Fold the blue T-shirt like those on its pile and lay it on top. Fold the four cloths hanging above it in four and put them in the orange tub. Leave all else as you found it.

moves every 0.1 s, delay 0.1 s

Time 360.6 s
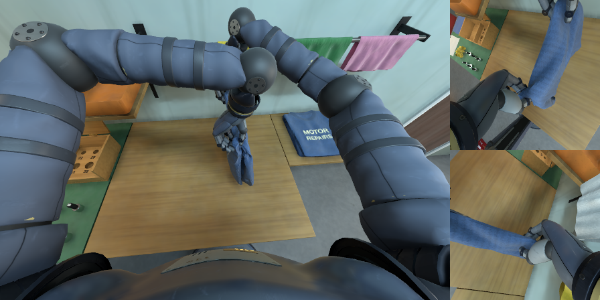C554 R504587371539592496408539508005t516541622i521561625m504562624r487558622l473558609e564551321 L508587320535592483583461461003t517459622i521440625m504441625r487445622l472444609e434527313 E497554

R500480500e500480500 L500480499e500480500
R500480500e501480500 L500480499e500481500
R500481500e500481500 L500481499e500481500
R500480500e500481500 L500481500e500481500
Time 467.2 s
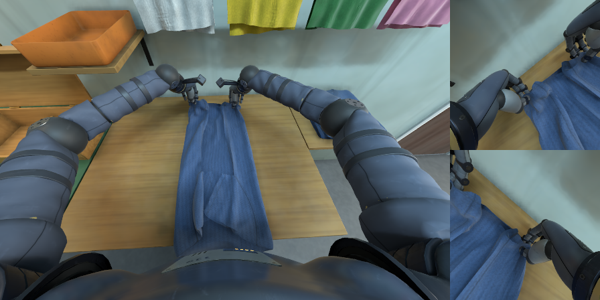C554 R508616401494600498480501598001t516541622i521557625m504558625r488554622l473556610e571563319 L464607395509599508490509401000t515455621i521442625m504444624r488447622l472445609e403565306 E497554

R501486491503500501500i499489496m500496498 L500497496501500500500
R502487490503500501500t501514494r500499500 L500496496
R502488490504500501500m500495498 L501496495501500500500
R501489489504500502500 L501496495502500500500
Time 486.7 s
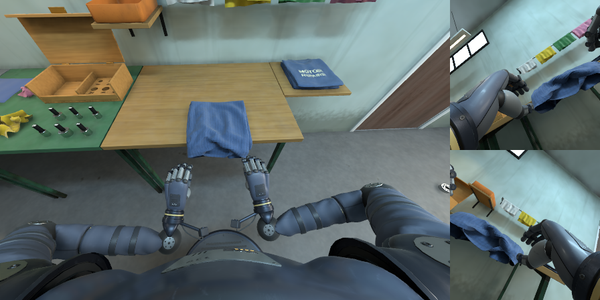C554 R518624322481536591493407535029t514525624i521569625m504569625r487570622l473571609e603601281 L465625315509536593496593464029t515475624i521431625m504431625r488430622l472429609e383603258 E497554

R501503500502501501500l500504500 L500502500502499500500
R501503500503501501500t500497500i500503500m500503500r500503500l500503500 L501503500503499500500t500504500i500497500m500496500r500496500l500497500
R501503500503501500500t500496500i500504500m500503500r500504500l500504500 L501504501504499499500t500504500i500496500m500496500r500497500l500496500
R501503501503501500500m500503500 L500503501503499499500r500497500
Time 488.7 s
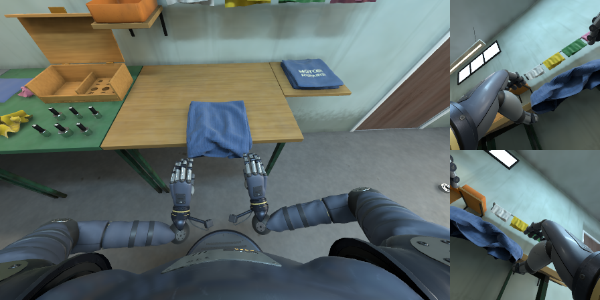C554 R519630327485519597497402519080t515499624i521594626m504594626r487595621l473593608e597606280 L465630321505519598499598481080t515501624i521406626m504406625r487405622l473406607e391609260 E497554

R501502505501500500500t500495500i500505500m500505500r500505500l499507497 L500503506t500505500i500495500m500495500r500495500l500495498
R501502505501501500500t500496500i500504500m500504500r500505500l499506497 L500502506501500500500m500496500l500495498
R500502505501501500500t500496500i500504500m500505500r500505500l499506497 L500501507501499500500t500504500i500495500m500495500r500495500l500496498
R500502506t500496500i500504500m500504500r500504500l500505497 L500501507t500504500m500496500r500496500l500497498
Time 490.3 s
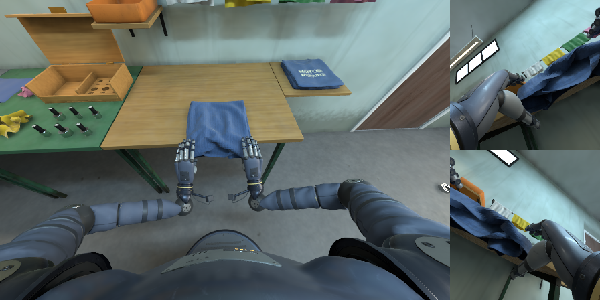C554 R519632347485517597497401517096t515488623i521605624m503606626r487607622l472601604e593605286 L464632344505517598499598483096t515512623i521395625m504394626r487393622l472396602e396608269 E497554

R500500512 L499500512
R500499509 L500500508
L500500504
R499500501
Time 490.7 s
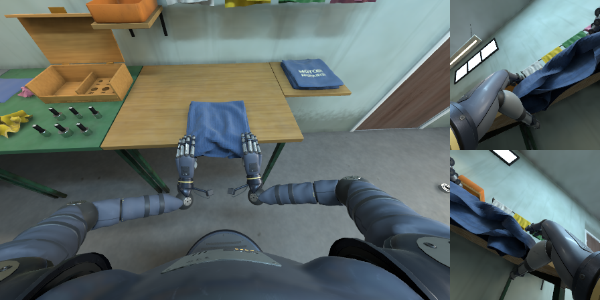C554 R519632352485517597497401517096t515488623i521605624m503606626r487607622l472601604e592604287 L464633349505517598499598483096t515512623i521395625m504394626r487393622l472396602e397608271 E497554

L500499500
hold
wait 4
R500499500t500501500i500499500r500496500l500501499 Lt500499500i500501500r500504500l500502501
R500498501t500503501i500498501m501497500l500502499 L500499501t500497501i500502501m500503500r500503500
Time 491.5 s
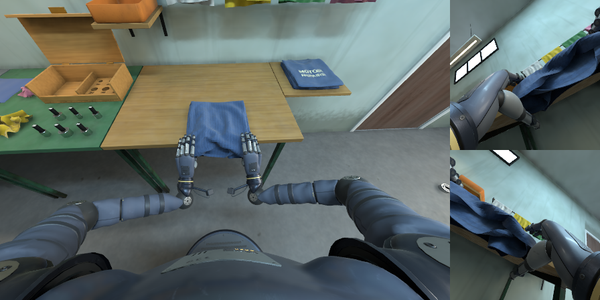C554 R519632352485517597497401517096t515488623i521605624m503606626r487607622l472601604e592604288 L464632349505517598499598483096t515512623i521395625m504394626r487393622l472396602e397608271 E497554

R500498503t500508502i500495501m501496500r500493500l500499501 L500497502t500492502i500505501m500504500r500508500l500505503
R500497503t499504501i500498500r500497500l499501499 L500497503t500485503i500507501m500506500r500507500l500505503
R500497502t500505501i500501500m500501500r500496500l500498501 L500497503t500477503i500512502m500507500
R500497502t500508501i500499501m500499500r500497500 L500497503t499502500i500499500m500499500r500501500l500501500
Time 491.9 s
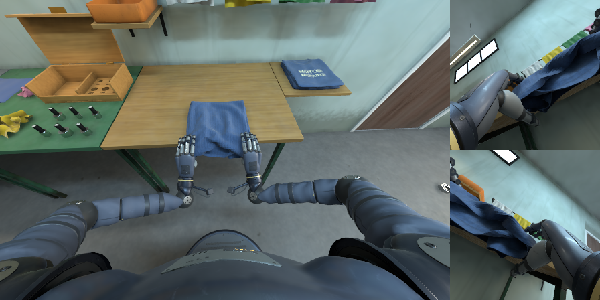C554 R519632353485517597497401517093t515494625i521600626m504603626r487601622l472600605e592604288 L464632350505517598499598483089t516504625i521402626m504398626r487401622l472401605e397607272 E497554

R499497502t500501500i500499500m499500500l500500501 L500497502t500499500i500500499m500501500r500502500l501502501
R499497502t500505501i500495501m500498500r500498500l500498501 L500497501t500494500i500503500m500503500r500503500
R500497501t500499499i500501499m500498500l500499501 L500497500t501482500i500509501m500506500
R500497500t500502499i500499498m500496499r500497500l500498501 L500497500t500488500i500506501
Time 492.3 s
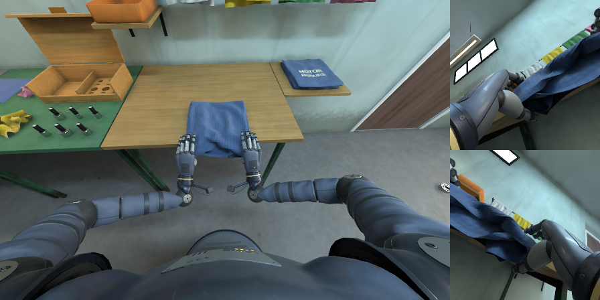C554 R518630354485517597497401517087t515498625i521596627m504603626r487598622l472598606e592603288 L464630351505517598499598483077t515496626i521406626m504401626r487404622l473404607e397607272 E497554

R500497499i500500498m500496500 L500497500t500514498i500493499m500500499r500502500l500501501
R500497499t500503500i500496499m500495500r500496500l500497501 L500497500t500508499i500497499m500503500r500504500l500504502
R501497500i500498499m500495500l500497501 L500497499t500496499i500503499m500505500
R501497500t500504500i500497500m500495500r500496500l500497501 L500497499t500487500i500508500e498497503
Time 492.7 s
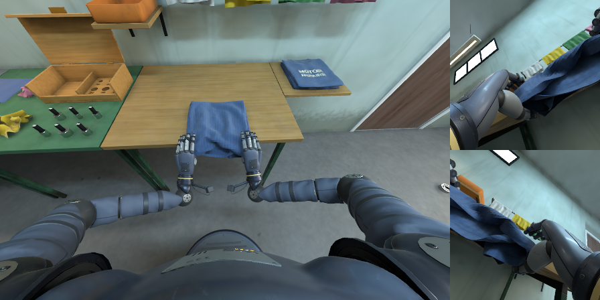C554 R518629354485517597497401517081t515500624i521594626m504598625r487595622l472596607e593603288 L464629351505517598499598483075t515495626i521406627m504405625r487407622l473406607e396607272 E497554

R500497499i500497500m500495500l500498501 L500497499t499504499i500500499
R500497498i500499500m500499500r500496500l500496502 L500497499t500506499m500502500r500505500l500503501
R500497498t500509500i500495500m500497500r500495500l500496502 L500498498t500499499i500500499m500504500r500506500l500503500
R500497498t500504500i500496500m500495500l500496501 L500498498t500500499i500503500m500505500r500504500
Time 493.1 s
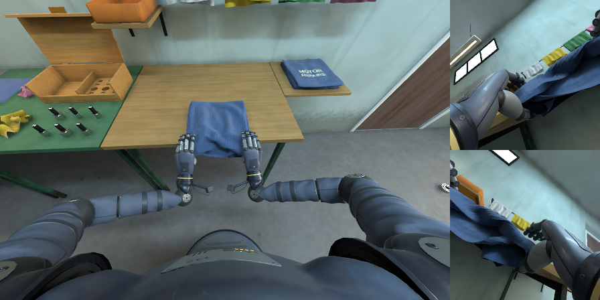C554 R518628353485517597497401517073t515504624i521590626m504592625r487590622l472592608e593602288 L464628351505517598499598483066t515492625i521410626m504410625r487410622l473410609e395606273 E497554

Ri500496500 L500497498i500504500
R500498499t500502500i500496500m500495500r500497500l500497500 L500497498t500498500r500504500l499501499
R500498498t499500500i500501500m500499500r500496500l500497500 L500498498t500499500i500502500m500502500r500502500l499497499
R500498498t500506500i500498500m500499500r500496500l500496500 L500498499t500496500r500504500l499501498
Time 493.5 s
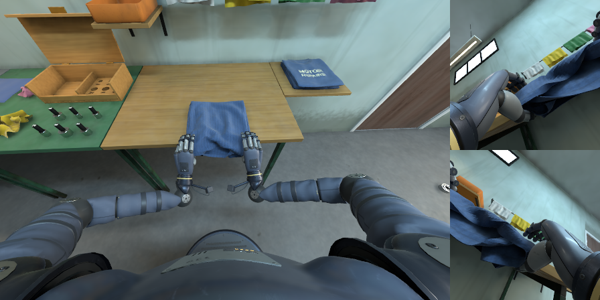C554 R518627353485517597497401517063t515508624i521586626m504587625r487586622l472587609e594602288 L464627350505517598499598483061t515490624i521414626m504415625r487415622l474417611e395605272 E497554

R500498498t500503500i500497500m500497500 L500498499t500490499i500505500m500504499r500503500l499500498
R500498498t500503500i500498500m500499500r500498500l500498500 L500498498t500497500m500505500r500503500l499498498
R501498498t500510499i500495499m500496499r500497500l500498500 L500498498i500504500l499500499
R501498498t500504500i500495500m500495500r500495500l500496500 L500498498t500498500m500501500r500504500l500504500
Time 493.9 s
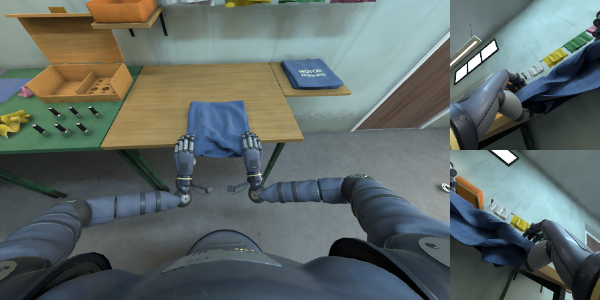C554 R518626352485517597497401517057t515512624i521583626m504585625r487582622l472583609e594602288 L464626349505517598499598483050t515483624i521418626m504418625r487419622l473417609e394605272 E497554

R500498498t500503500i500495500 L500498498t500490499i500504500m500501500
R500498498t500501500i500495500m500495500r500496500l500496500 L500499497t500497500i500505500m500505500r500504500l500504500
R500499498m500495500 L500499497i500505500
R500499497t500504500i500495500m500495500r500496500l500496500 L500498498t500498500m500501500r500504500l500504500
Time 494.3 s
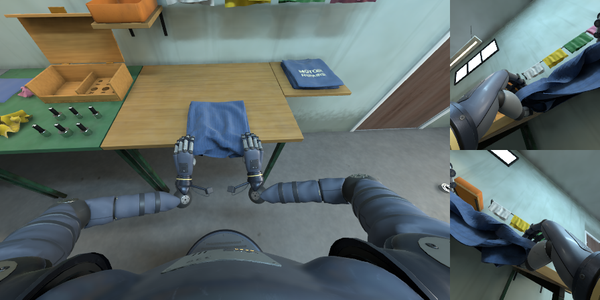C554 R519625351485517597497401517045t515517624i521576625m504579625r487577622l472578609e595601288 L464625348505517598499598483041t515479624i521423626m504423625r488424622l472422609e394605272 E497554

R500499497m500495500 L500498498t501487498i500506499m500502499r500504499l500504500
R501499498i500499500m500499500r500495500l500495500 L500499498t501479495i500510498m500504499
R500499498t500510498i500495499m500498499r500495500l500495500 L500500498t501480495i500511498m500506499r500503500l500503500
R500500498t500504500i500495500m500495500 L500500498t501486496i500509498m500506499r500504500l500504500
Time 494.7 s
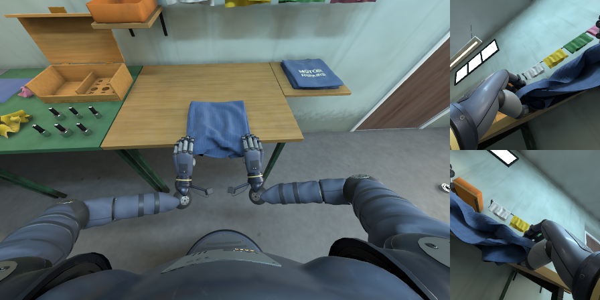C554 R519625350485517597497401517038t515520624i521573625m504574625r487573622l472575609e596601287 L464625347505517598499598483026t516469622i521430625m504426625r488427621l472426609e393605271 E497554

R500500498t500503500m500496500 L500500497t501492498i500506499m500506499r500505500l500505500
R500500497t500501501i500497501m500496501r500497500l500497500 L500500497t500495499i500505499m500505499r500505500l500505500
Rt500503500m500496500e500498502 L500500498t500495499i500505499m500504500r500504500l500504500
R500500498t500506499i500496499m500498500r500495500l500495500 L500500498t500494499i500505499m500503500r500504500l500503500
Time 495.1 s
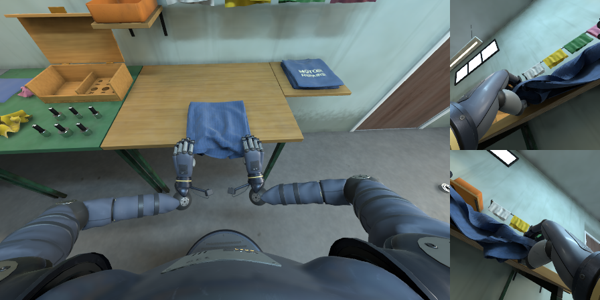C554 R519625349485517597497401517029t515525624i521568625m504570625r487569622l472570609e596602287 L464625346505517598499598483007t517457620i521437623m504433624r488433621l472431609e393605271 E497554

R500500498t501515497i500491498m500496499r500495500l500495500 L500500497t500494498i500506499m500503500r500503500l500503500
R500500497t502520493i500488496m500495498r500495500l500495500 L500500497t500493498m500504500r500503500l500503500
Rt502517494m500494498 L500500498t500493497i499507498m500504499r500503500l500503500
R500500498t501511496i500493498m500495499r500497500l500497500 L500500498t500492497i499507498m500504499
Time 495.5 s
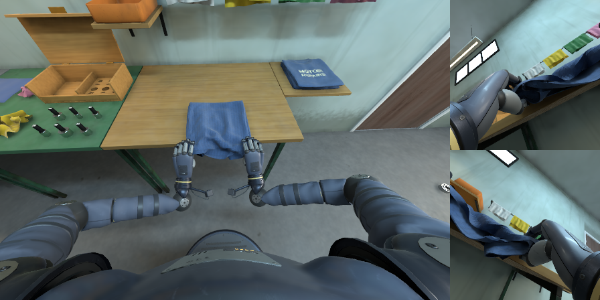C554 R519625348485517597497401517009t516538622i521560624m504565624r487563622l472565609e596601287 L464625345505517598499598483005t517456620i521438624m504435624r488437621l472435609e393605270 E497554

Li500508498r500502500l500502500
Rr500498500 Li500508498
R500500499t501510497i499491498m500497500r500498500l501498500 L501500499t500491497m500503499
Rt501511496r500498500 Lr500501500
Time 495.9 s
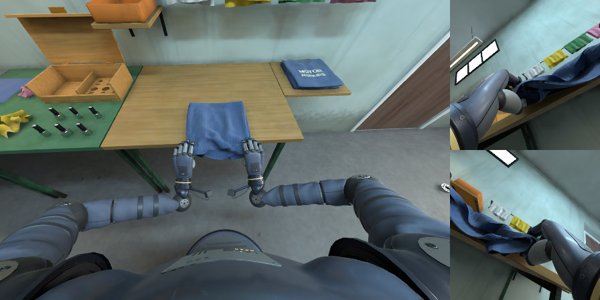C554 R519625348485517597497401517006t517540621i521560624m504562624r487560622l472562609e596601287 L464625345505517598499598483004t517457621i521439624m504437624r488440621l472438609e393605270 E497554

R500501499m500496499r500498500l500498500 L500501499i500508497m500504499l501501500
Rt501513496i500490497m500496499r500497500l500497500 Lt501490496r500501500
Li500509497
Rt501513495i500489497m500496499 Lr500501500l500501500
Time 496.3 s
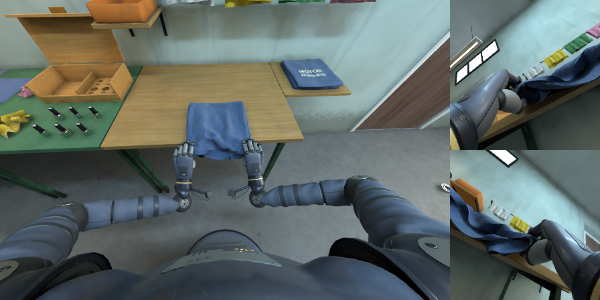C554 R519625347485517597497401517005t517540622i521559625m504560624r487557622l472559609e596602287 L464625345505517598499598483003t517456621i521438624m504438624r488441621l473439609e393605270 E497554

Rt501514494m500495498r500498500l500498500
Ri499488496r500498500
hold
Rt501515494
Ri500488496
Rr500498499
Ri500487496m500495499
hold
Rl500499500
Rt501517494m501495498
Ri499487495r500498500
Rl500499500
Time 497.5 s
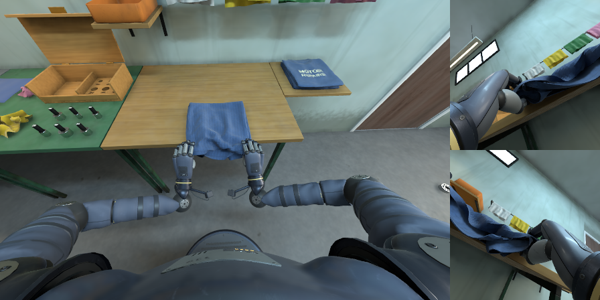C554 R519625347485517597497401517004t517540623i520559626m505558625r487554622l472555609e596602287 L464625345505517598499598483003t517456621i521438624m504438624r488441621l473439609e393605270 E497554

Ri500486495m500494498
Ri500486495l500499500
hold
Rt500518493r501498500
Rl500499500
hold
Ri499485495
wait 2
Rm500494497
Rr500498499
hold
R500498500499500500500 L500498500
R501493501497500500500 L500493501498500500500
